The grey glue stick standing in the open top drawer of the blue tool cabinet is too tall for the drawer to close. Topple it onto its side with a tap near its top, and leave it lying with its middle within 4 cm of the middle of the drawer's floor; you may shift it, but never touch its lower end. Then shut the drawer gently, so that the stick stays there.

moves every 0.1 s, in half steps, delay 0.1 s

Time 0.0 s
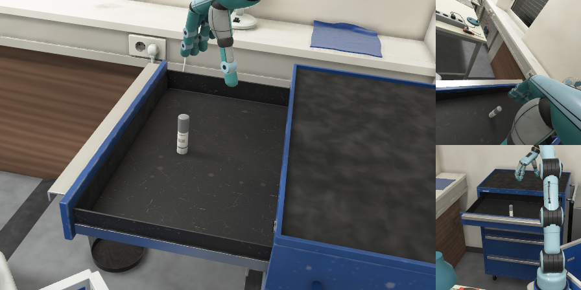C534 R501580437500600500444500583114t518487647i525624648m505625649r485625645l467623622e415540406

hold
R498506504500510500500
R496514510500524500500
R492522516500538500500
R492524518500542500500
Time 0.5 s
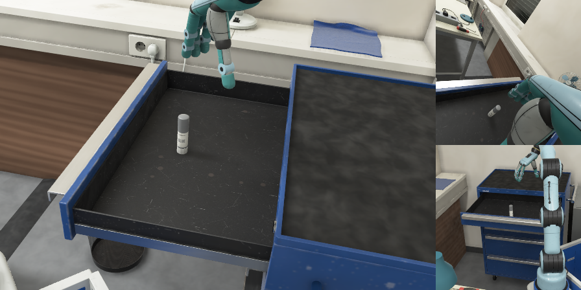C534 R500582438500600500451500587114t518487647i525624648m505625649r485625645l467623622e413539406

R492526518500544500500
R492526518500544498500
R492524518502546498500
R492524518502544498500
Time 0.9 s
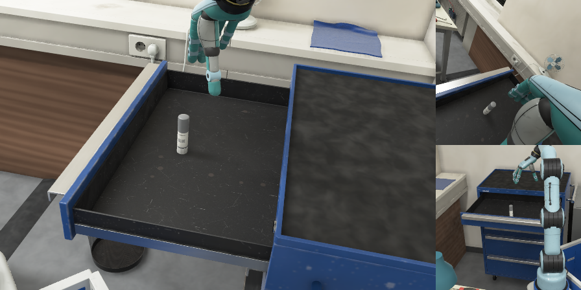C534 R499587442499600499477501597114t518487647i525624648m505625649r485625645l467623622e404537405

R492526518502544498500
R492526518500544498500
R492526518500544498500
R492526520500544498500
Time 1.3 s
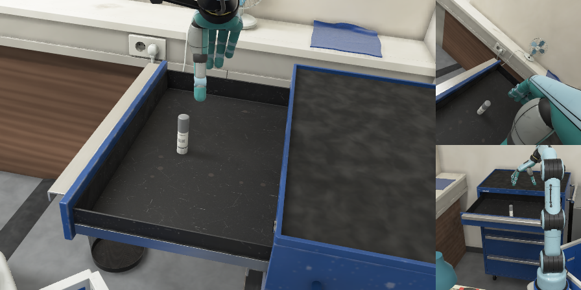C534 R498591445500600500504500600114t518487647i525624648m505625649r485625645l467623622e394534405

R492526520500544498500
R492524520500544498500
R492524518500544498500
R490526520500544498500
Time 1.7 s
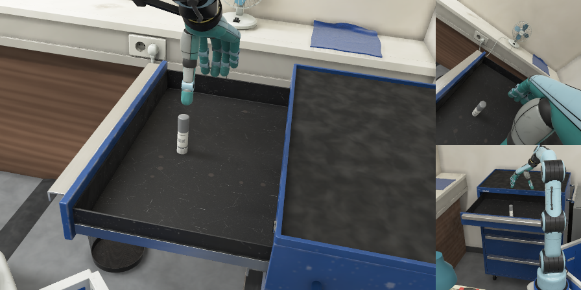C534 R497596449499600500531500595114t518487647i525624648m505625649r485625645l467623622e385533404

R490526518500544498500
R492526520502544498500
R492526520500544498500
R492526520500544500500
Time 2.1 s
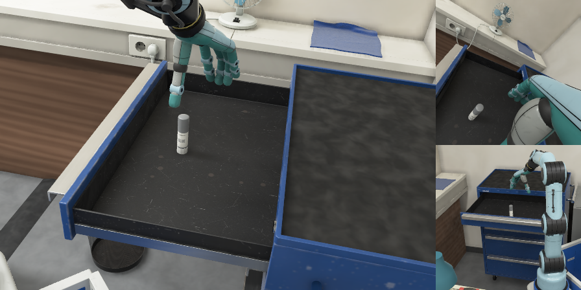C534 R495601452500600500556500583114t518487647i525624648m505625649r485625645l467623622e377533404

R492526520500544500500
R492526518500544498500
R492526518500544498500
R492526520500544498500
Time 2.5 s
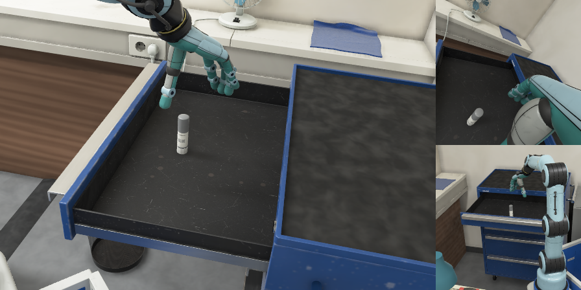C534 R494606455499600500577500564114t518487647i525624648m505625649r485625645l467623622e371533403

R492526520500544500500
R492524520498544498500
R492524520498544498500
R492526520500544498500
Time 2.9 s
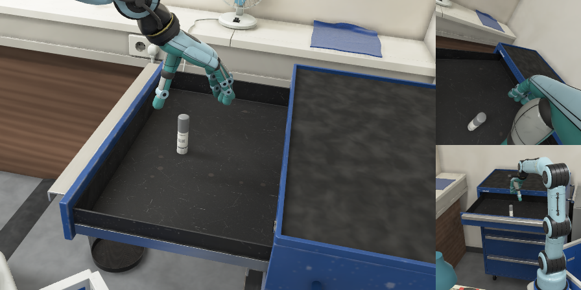C534 R493610459499600500591501540114t518487647i525624648m505625649r485625645l467623622e368533402

R492526520500544500500
R492526520500544500500
R494526520500544500500
R494526520500544500500
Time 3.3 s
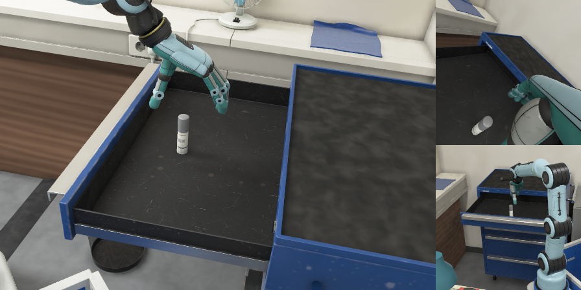C534 R491615462500600500599500514114t518487647i525624648m505625649r485625645l467623622e369533402

R494526520500544500500
R492526520500544500500
R494520514500534500500
R498510508500520500500
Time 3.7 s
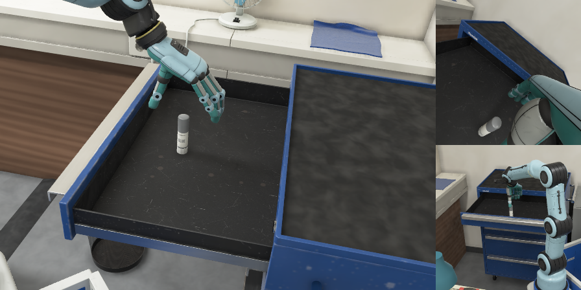C534 R490620466500600500599500487114t518487647i525624648m505625649r485625645l467623622e373533404

R500504502
hold
hold
R500504500
R500520502
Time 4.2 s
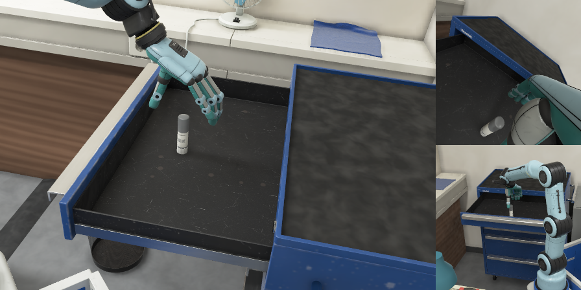C534 R490621466500600500598500481114t518487647i525624648m505625649r485625645l467623622e375534406

R500538502
R500552502
R508552500
R556536492
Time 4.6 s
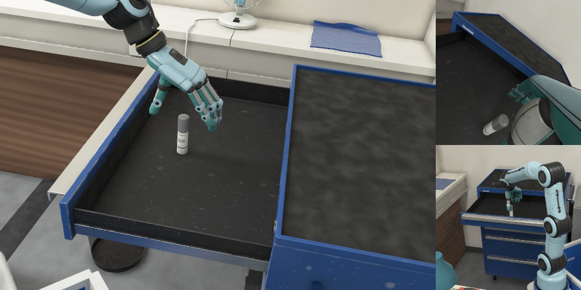C534 R490626467500600500598501481114t518487647i525624648m505625649r485625645l467623622e377534407

R610518481t500502501i500498501m500498500r500498500l500499501
R652504473t500505501i500495501m500495500r500495500l500496502
R654496471t500508501i500492501m500492500r500492500l500494503
R608472479t500501500i500491500m500490500r500490500l500493503
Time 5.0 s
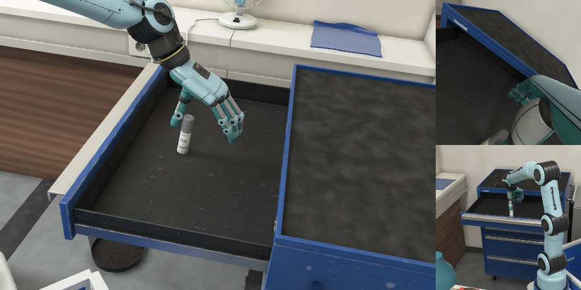C534 R505631464499600500598501481114t518490648i525621649m505622649r485623645l467621623e388535413

R546450490i500491500m500490500r500490500
R470450506t500497500i500491500m500489500r500490500l500496502
R414474515i500490500m500489500r500490500l501495503
R380492521i500490499m500489500r500489500l501492503
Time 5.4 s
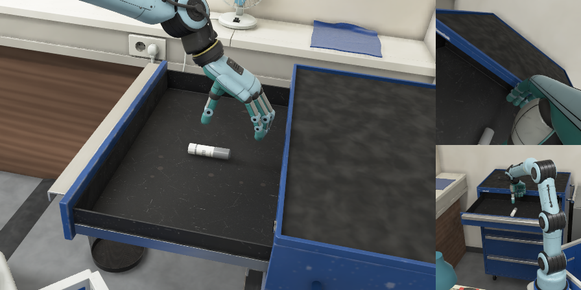C534 R517625462499600501598501481100t518491648i525609650m505609649r485610645l467614627e394536415

R370496523i500490500m500495500r500495500l501492502
R368496523i500497500m500495500r500495500l500495501
R366496523500500500500m500499500r500496500l499499499
R368498523t500510502i500496499m500497499l499498499
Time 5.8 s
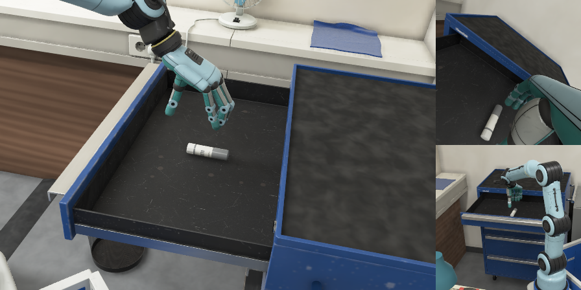C534 R495624466500600500598500481090t518491648i525597649m505599649r485600645l469601631e379534408

R368498523t500501500i500498500m500499500r500499500l499506498
R368498523t500502499m500498500r500499500l499504498
R366496523t500502499l499499499
R366498525t500507499
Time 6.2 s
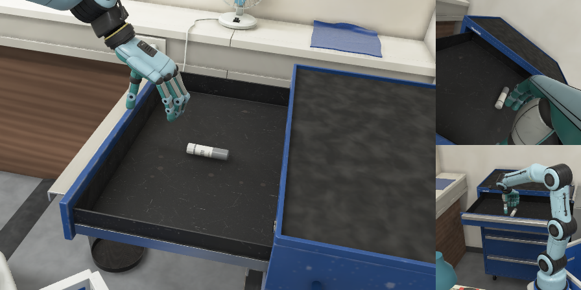C534 R472623470502600500598498481084t518495649i525596649m505597649r485597645l468603630e367534398

R366496525t500509500l500497500
R368498525t500510500
R368500523t500510500
R376510523t500511500
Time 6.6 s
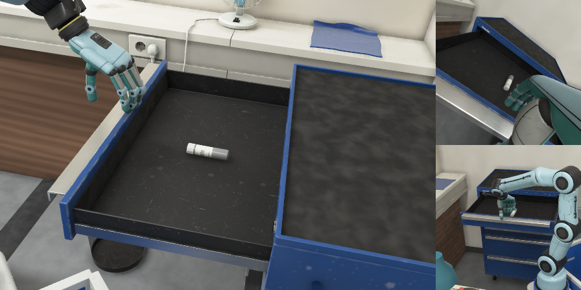C534 R448623475502600500598498481073t518505648i525596649m505596649r485596645l467599630e362535387

R388526519t500514499i500492499m500496499
R424552514t500501500i500499500m500500501e518494502
R458574506t500499500i500502500m500501500
R486578504t500498500
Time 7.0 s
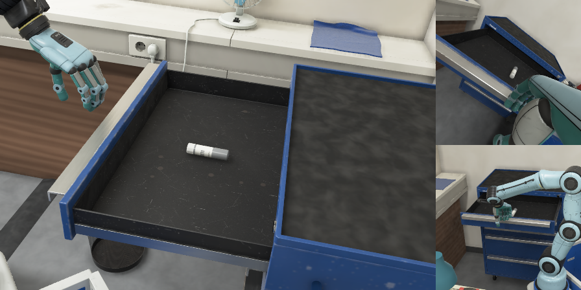C534 R428627479502600500598498481057t518518648i525591649m505594649r485596645l467599630e364536382

R498564500
R502538500
hold
hold
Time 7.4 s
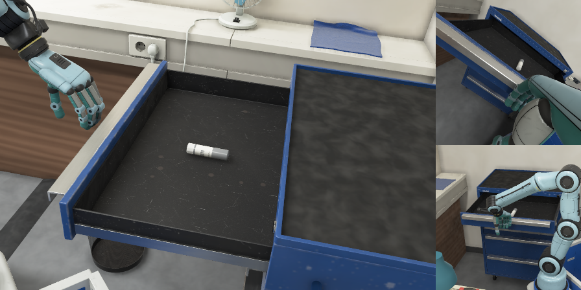C534 R426639479500600500598500481062t518516648i525595649m505596649r485596645l467599630e366535387

R500500500
hold
R502500500
R512500498
R524500496
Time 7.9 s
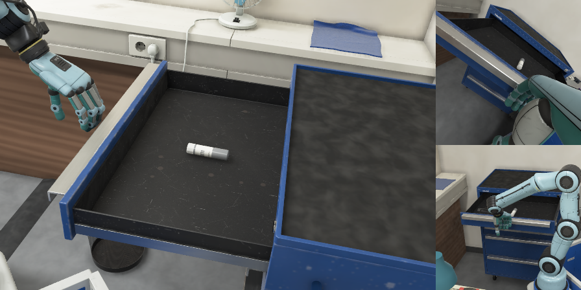C534 R427639479500600500598500481062t518516648i525596649m505596649r485596645l467599630e366535387

R534500494
R542500492
R556500490m500503501
R570500486
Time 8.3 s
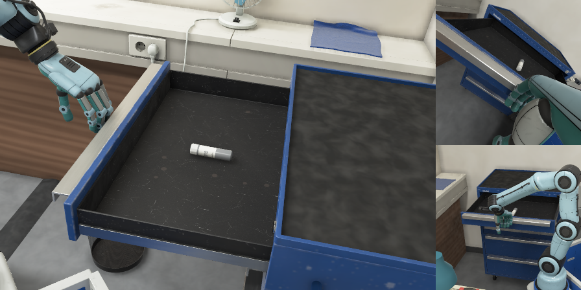C534 R433639478500600500598500481060t518516648i525596649m505592648r485596645l467599630e365535388

R586500485m500505501
R598500483
R604500481m500505500
R606500481m500505500
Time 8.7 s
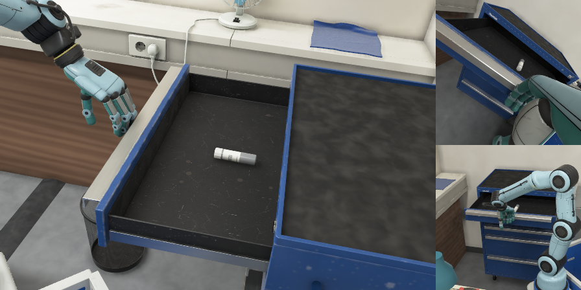C534 R448639475500600500598500481061t518516648i525596649m505594649r485596645l467599630e365535393

R608502481m500506500
R608500481
R608500481
R606500481
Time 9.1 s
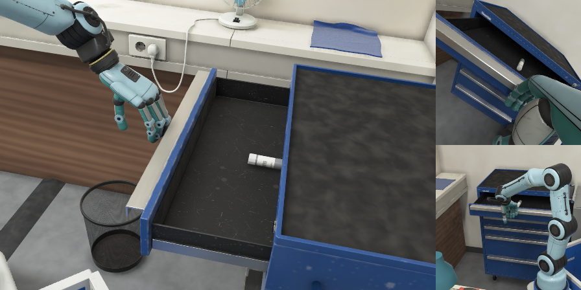C534 R467639472499600500598501481062t518516648i525596649m505596649r485596645l467599630e369534400

R606500481
R606500479
R606500479
R606500481m499503500
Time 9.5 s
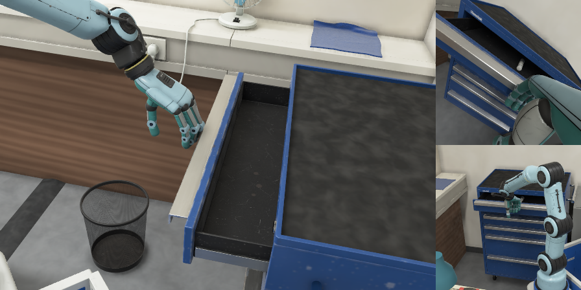C534 R486639468500600500598500481062t518516648i525596649m505596649r485596645l467599630e377534408

R606500481
R604500481
R594500483
R582500485
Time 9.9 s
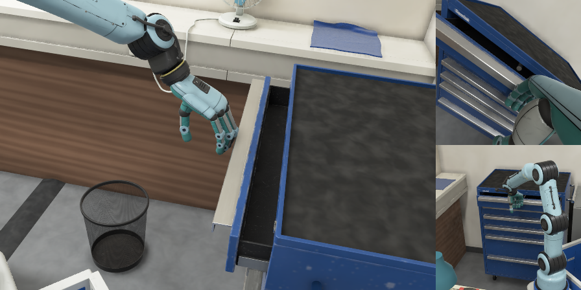C534 R505639464500600500598500481062t518516648i525596649m505596649r485596645l467599630e388536413

R566500486
R550500490
R538500492
R530500494
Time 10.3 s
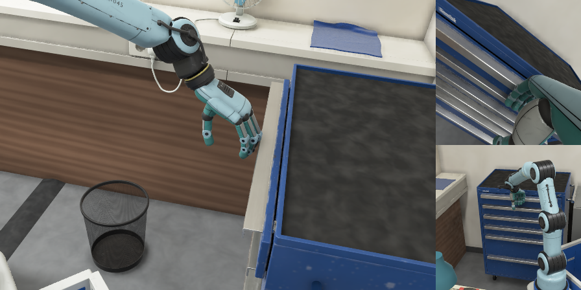C534 R516639462500600500598500481062t518516648i525596649m504597649r485596645l467599630e397537416

R528500494m500501499
R524500496m500499499
Rm501498500
R508502500
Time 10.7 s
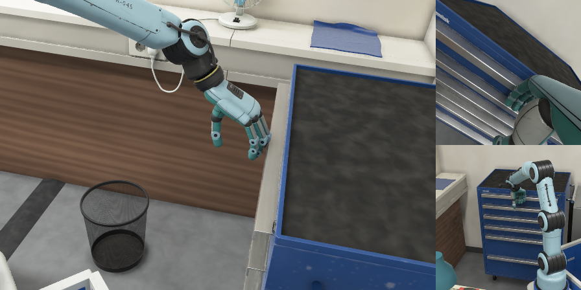C534 R521639461501600500598499481060t518516648i525596649m504593648r485596645l467599630e400538417

hold
Rm500506501
Rm500507501
R498502502m501508501
R476496506m501509501
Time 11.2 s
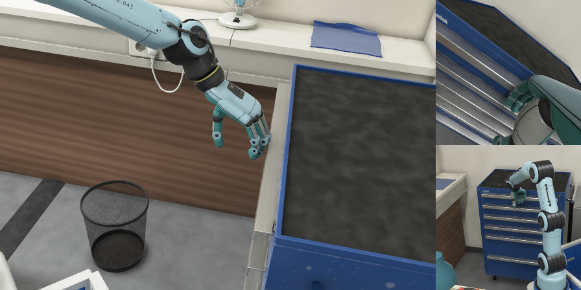C534 R521639461502600500598499480060t518516648i525596649m504591649r485596645l467599630e400538418

R450488510t500499500m501509500r500501500l500501500
R422472514t500496500i500504500m500507499r500504500l500504500
R410458515t500492500i500508500m500505499r500508500l501504500
R416452515t500490500i500510500m499506500r500510500l501506500
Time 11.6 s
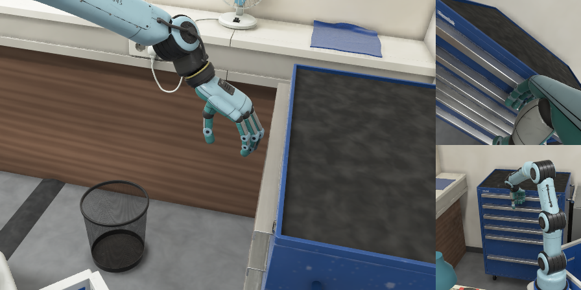C534 R514637462501600500598499481066t518515648i525597649m505601649r485597645l467601630e395537416

R432458512t500489500i500510500m500507500r500510500l500507499
R458474508t500489500i500510500m500509500r500510500l500508498
Rt500489500i500510500m500510500r500510500l499510496
Rt500489500i500507500m500510500r500511500l500510495
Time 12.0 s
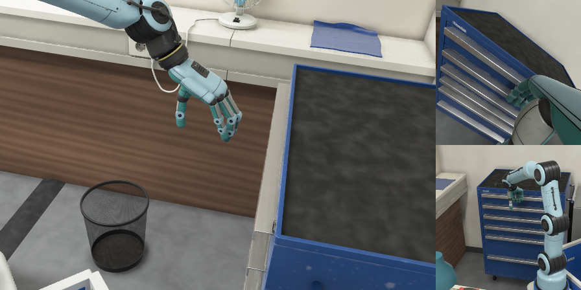C534 R501630465501600500598499481091t518502648i525610649m505610649r485611645l467610629e384535411

Rt500490499i500510499m500510500r500509500l499510495
Rm500507500r500507500
Rt500497499i500505499l499506497
hold
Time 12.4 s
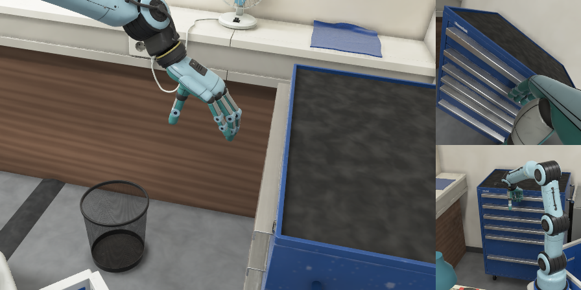C534 R501629465500600500598500481114t518489647i525623648m505623649r485623645l467620624e384535411

Rt500499500
hold
hold
hold
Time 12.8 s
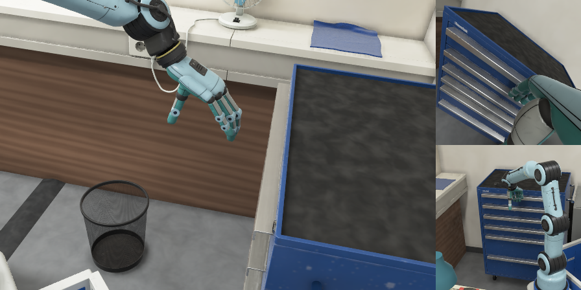C534 R501629465500600500598500481114t518487647i525624648m505624649r485625645l466623622e384535411

hold
hold
hold
hold
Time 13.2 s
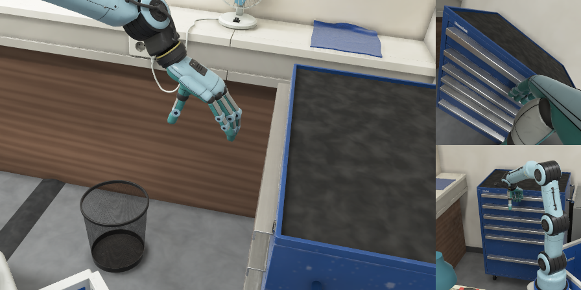C534 R501629465500600500598500481114t518487647i525624648m505624649r485625645l466623622e384535411

hold
hold
hold
